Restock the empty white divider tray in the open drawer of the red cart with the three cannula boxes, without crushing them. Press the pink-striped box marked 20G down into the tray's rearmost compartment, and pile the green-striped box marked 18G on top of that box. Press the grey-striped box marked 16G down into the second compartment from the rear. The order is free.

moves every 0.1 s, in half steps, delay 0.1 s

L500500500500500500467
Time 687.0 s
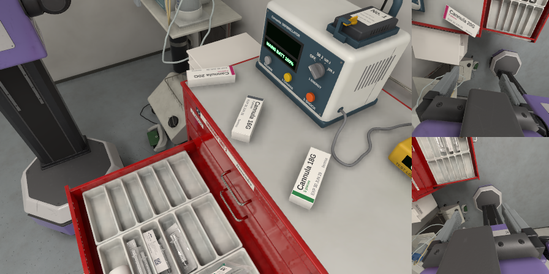C550 R388565368500600500411500454094e308535368 L472581435500600500411500454094e389517446

L504508498500492500500e502504486
L512520492498482498500e507512464
L524536486498468496500e513518450
L532550480498456494500e519520448
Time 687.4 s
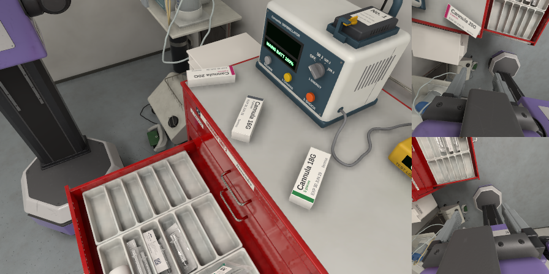C550 R388565368500600500411500454094e308535368 L473583434500600499414500449061e390518444

L540560477496446492500e527522450
L544570475496438490500
L548574473494432490500
L550576473496430490500
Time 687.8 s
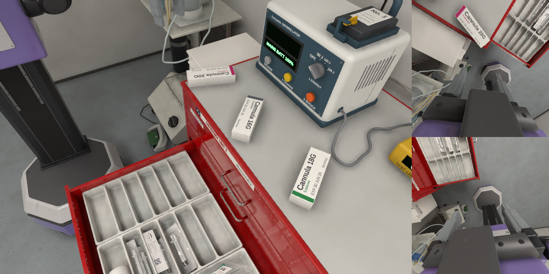C550 R388565368500600500411500454094e308535368 L480594430505600498436502423061e394522435

L550574471494430490500
L550574471496432490500
L546572473494436490500
L542566475496440490500
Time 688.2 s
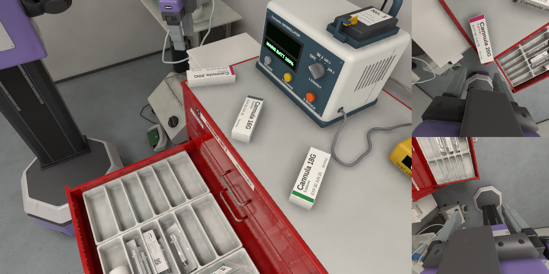C550 R388565368500600500411500454094e308535368 L489607425511599500474503404061e401528426

L538556481496448490500
L532548482496456492500
L524536486496466494500
L516528490498476496500
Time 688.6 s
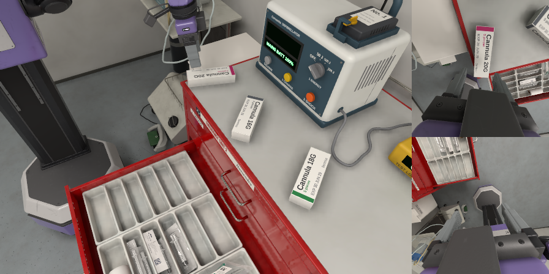C550 R388565368500600500411500454094e308535368 L496618421516599502507501400061e408536419

L510516494498484498500
hold
hold
hold
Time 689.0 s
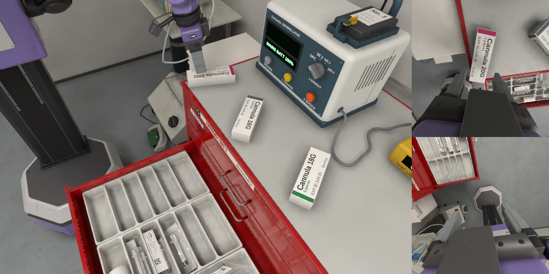C550 R388565368500600500411500454094e308535368 L498620420517599502515500401061e410537418

hold
L500502500
L504514502
L508528504502502498500
L508536504
L508538502
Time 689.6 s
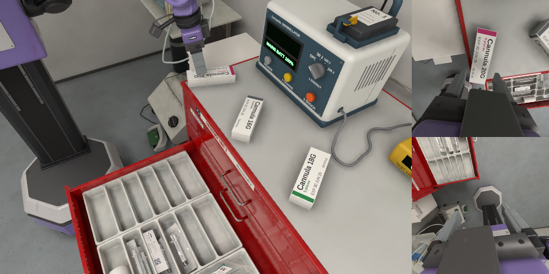C550 R388565368500600500411500454094e308535368 L498622421517598502514500401061e411538417

L506532502
L504526502
L504520502
L502516500
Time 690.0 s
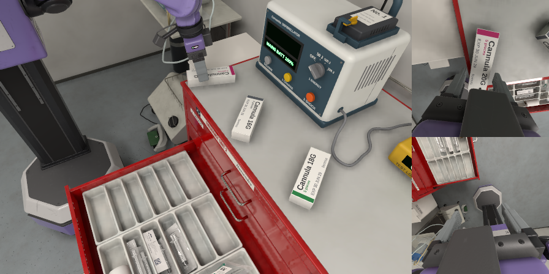C550 R388565368500600500411500454094e308535368 L500628421518598503514501401061e413540417

hold
hold
hold
hold
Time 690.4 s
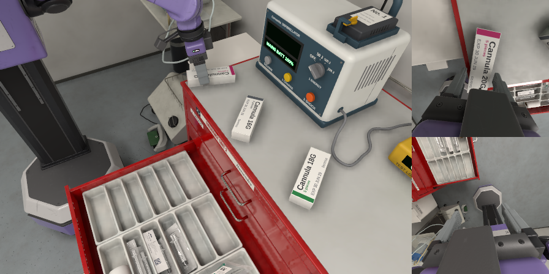C550 R388565368500600500411500454094e308535368 L500631421518598503514500401061e414541416

hold
L500500500500500500497
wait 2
L498500500500500500497
hold
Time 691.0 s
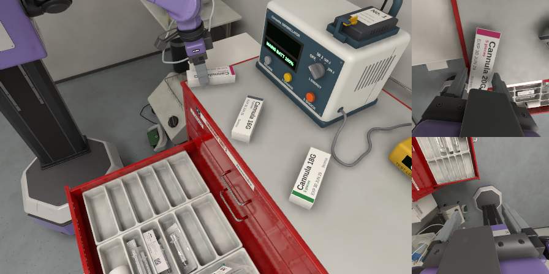C550 R388565368500600500411500454094e308535368 L500631421518598503514500401058e414541416

L500500500500500500497
hold
L500500500500500500497
hold
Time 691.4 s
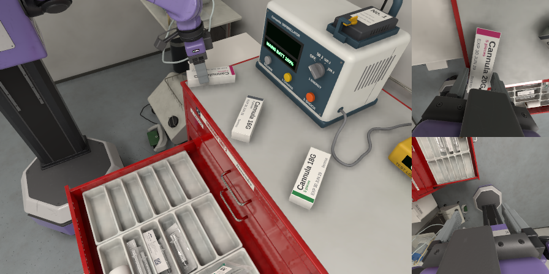C550 R388565368500600500411500454094e308535368 L500631421518598503514500401052e414541416

L498500500500500500497
L500498500
L500498500500500500497
hold
hold
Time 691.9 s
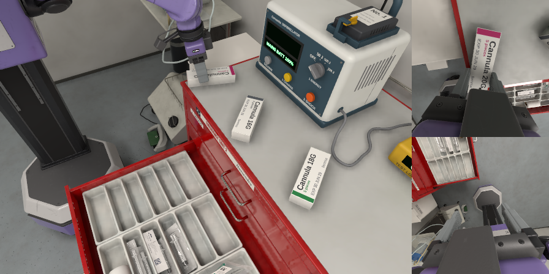C550 R388565368500600500411500454094e308535368 L500631421518598503514501401045e414541416

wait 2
L496480500e490496500
L492458498500502500500e480488502
L482440488500506500500e466478504
L466440476500516502500e458474505
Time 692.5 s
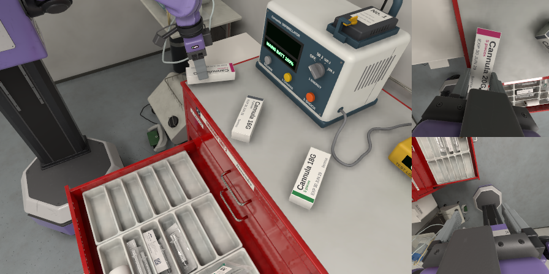C550 R388565368500600500411500454094e308535368 L499627421518598503513500401045e413540416

L445452449502532504500e446474505
L425470429504550508500e442472513
L415486415504560508500e446468521
L411496413504564508500e460464531
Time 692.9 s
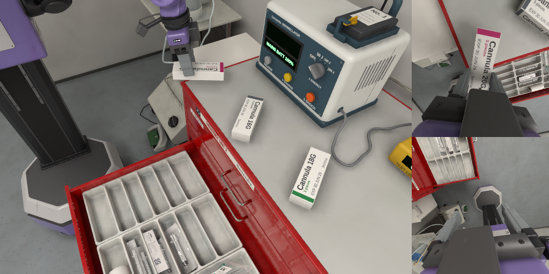C550 R388565368500600500411500454094e308535368 L489619412516599501492502400045e404535418

L417512415504566508500e474472524
L427530417504566510500e494482520
L443558425504564510500e520498508
L459582431502558508500
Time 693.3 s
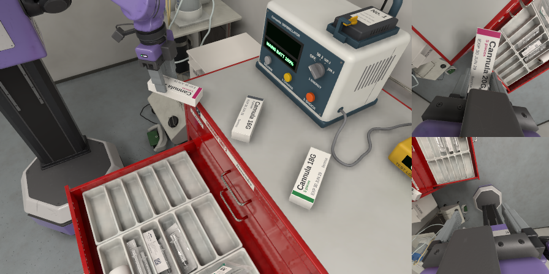C550 R388565368500600500411500454094e308535368 L474623395510600498449503414045e399530422

L481606446502548506500
L497618460502540506500
L510626474502532504500
L518626480500528504500
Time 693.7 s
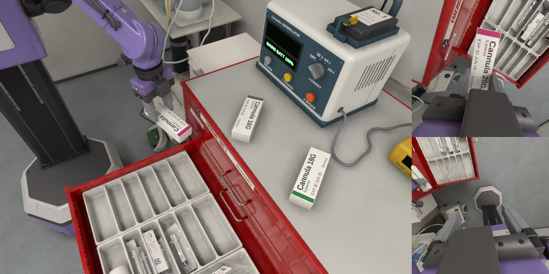C550 R388565368500600500411500454094e308535368 L472640387505600497429502429045e406535419

L522628484500526504500e570574467
L522626486500526502500
L520622488500526502500
L520614488500524502500
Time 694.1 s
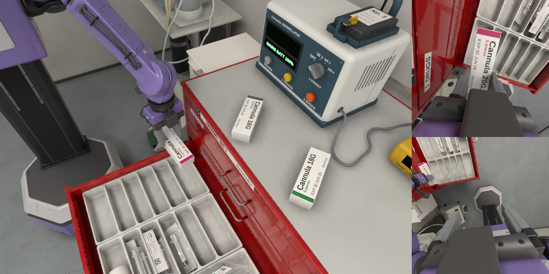C550 R388565368500600500411500454094e308535368 L475662384503600497418500442045e418547413

L520602492500520502500
L518590494500516500500
L516574498500510500500
L514560502
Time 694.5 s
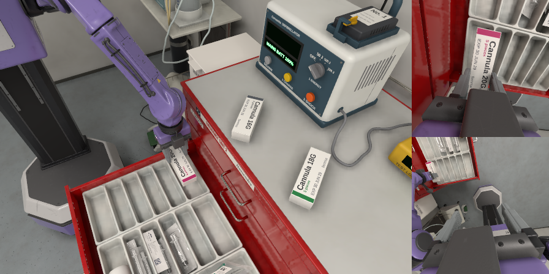C550 R388565368500600500411500454094e308535368 L478680382501600497412499453045e428561410

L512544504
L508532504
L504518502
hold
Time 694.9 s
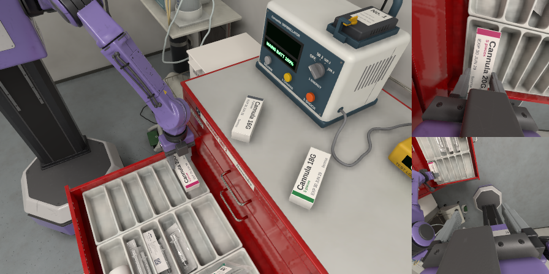C550 R388565368500600500411500454094e308535368 L480688383501600497411499454045e432569410

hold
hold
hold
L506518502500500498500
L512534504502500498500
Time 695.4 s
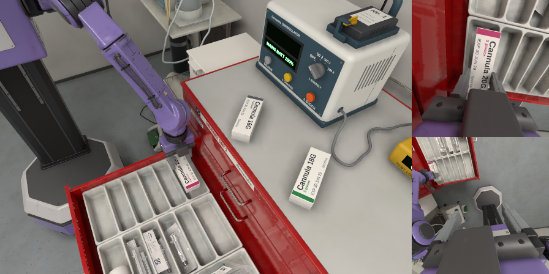C550 R388565368500600500411500454094e308535368 L481689383501600497411500454045e432570410

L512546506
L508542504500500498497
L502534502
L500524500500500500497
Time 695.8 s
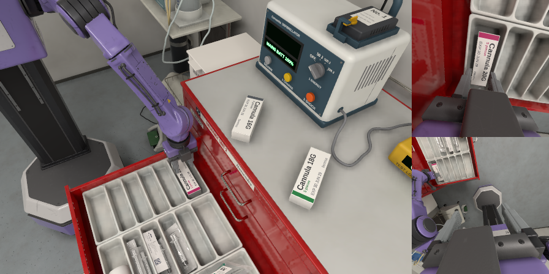C550 R388565368500600500411500454094e308535368 L482696384502600498411501454040e433576410

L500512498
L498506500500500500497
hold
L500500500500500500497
